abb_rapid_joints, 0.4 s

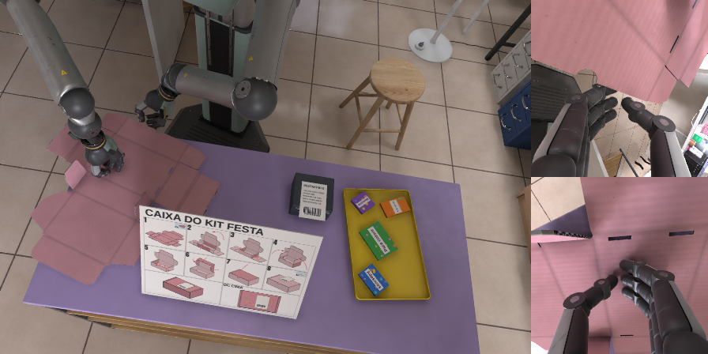R joints 88 8 -117 73 -63 5 -24, 571 -50 840, 2 0 -100, -100 -1 -2, 3, tips 0 -11 144, 23 9 146, 0 9 146, -23 9 146. L joints 78 19 -125 121 -25 -46 -78, 361 -54 825, 30 -44 -84, 37 -76 53, 4, tips 0 12 145, 23 -10 147, 0 -10 146, -23 -10 147. Torso joints 786. Base. Camera 907 504 1899, -44 -10 -89, -41 91 10
T_ROB_R: MoveAbsJ [88.0,8.4,-117.1,73.0,-62.7,5.0,-23.8], vmax, fine, tool0;
T_ROB_R: g_MoveTo 2.8;
T_ROB_R: Set_thumb [0.0,-11.2,144.4];
T_ROB_R: Set_index [23.0,9.2,146.0];
T_ROB_R: Set_middle [0.0,9.3,146.1];
T_ROB_R: Set_ring [-23.0,9.1,146.1];
T_ROB_L: MoveAbsJ [78.1,19.5,-125.1,120.9,-25.0,-46.1,-78.2], vmax, fine, tool0;
T_ROB_L: g_MoveTo 4.3;
T_ROB_L: Set_thumb [0.0,11.8,144.9];
T_ROB_L: Set_index [23.0,-10.3,147.3];
T_ROB_L: Set_middle [0.0,-10.2,146.1];
T_ROB_L: Set_ring [-23.0,-10.1,146.7];
Set_torso [785.6];
Set_base [0.0,0.0,0.0];

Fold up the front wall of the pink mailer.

T_ROB_R: MoveAbsJ [87.1,8.1,-117.5,72.1,-62.0,5.1,-24.3], vmax, fine, tool0;
T_ROB_R: g_MoveTo 8.8;
T_ROB_R: Set_thumb [0.0,-13.9,145.5];
T_ROB_R: Set_index [23.0,12.4,147.3];
T_ROB_R: Set_middle [0.0,12.3,148.1];
T_ROB_R: Set_ring [-23.0,12.7,147.7];
T_ROB_L: MoveAbsJ [82.9,20.4,-124.0,126.1,-27.9,-50.6,-76.1], vmax, fine, tool0;
T_ROB_L: g_MoveTo 4.0;
T_ROB_L: Set_thumb [0.0,11.6,144.6];
T_ROB_L: Set_index [23.0,-9.3,146.3];
T_ROB_L: Set_middle [0.0,-10.3,146.1];
T_ROB_L: Set_ring [-23.0,-10.0,146.7];
Set_base [-0.1,0.1,0.0];
